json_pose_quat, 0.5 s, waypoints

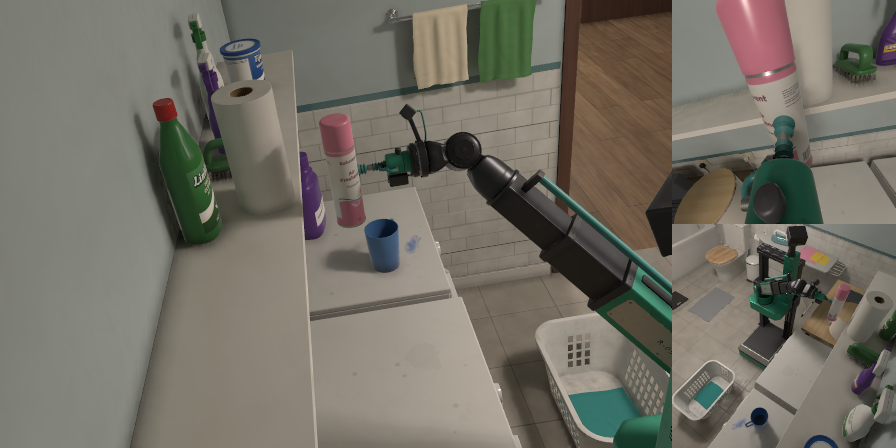R 351 643 1515, 0 100 0, 100 0 0, 0. Camera -701 678 2101, 83 2 -55, -8 -99 -15
{"arm": {"position": [0.351, 0.643, 1.515], "rotation": [0.501, -0.500, -0.502, -0.497], "gripper": 0.000}}

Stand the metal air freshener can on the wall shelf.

{"arm": {"position": [0.281, 0.686, 1.604], "rotation": [0.502, -0.499, -0.501, -0.498]}}
